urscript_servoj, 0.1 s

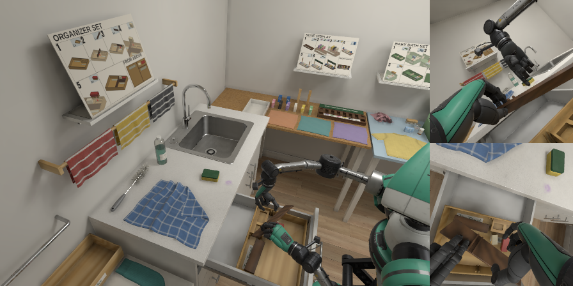R joints 97 16 -74 65 -95 104 -110, 544 -28 232, -59 24 -77, 71 -28 -64, 39, tips 15 10 115, 15 85 116, 6 43 74, -10 40 66, -21 39 59. L joints 9 15 -17 130 10 -38 8, 534 67 210, 70 -32 -64, -60 22 -77, 2, tips 15 -39 125, 25 -55 125, 5 -56 125, -10 -43 56, -22 -42 51. Torso joints 224. Base. Camera 486 764 1164, 31 -74 -59, -92 -40 1
servoj([1.6995, 0.2832, -1.2912, 1.1277, -1.6546, 1.8194, -1.9255]) # right
rq_move(150) # right
set_thumb([0.015, 0.010, 0.115]) # right
set_index([0.015, 0.085, 0.116]) # right
set_middle([0.006, 0.043, 0.074]) # right
set_ring([-0.010, 0.040, 0.066]) # right
set_little([-0.021, 0.039, 0.059]) # right
servoj([0.1606, 0.2670, -0.2908, 2.2724, 0.1783, -0.6647, 0.1474]) # left
rq_move(250) # left
set_thumb([0.015, -0.039, 0.125]) # left
set_index([0.025, -0.055, 0.125]) # left
set_middle([0.005, -0.056, 0.125]) # left
set_ring([-0.010, -0.043, 0.056]) # left
set_little([-0.022, -0.042, 0.051]) # left
set_torso([0.224])
set_base([0.000, 0.000, 0.0000])

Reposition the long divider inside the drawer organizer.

servoj([1.7077, 0.3040, -1.3027, 1.1793, -1.6866, 1.7985, -1.9356]) # right
set_thumb([0.015, 0.009, 0.115]) # right
servoj([0.2118, 0.3650, -0.2549, 2.2647, 0.3141, -0.7141, 0.1470]) # left
rq_move(255) # left
set_thumb([0.018, -0.070, 0.110]) # left
set_index([0.021, -0.041, 0.119]) # left
set_middle([0.005, -0.040, 0.116]) # left
set_ring([-0.011, -0.042, 0.056]) # left
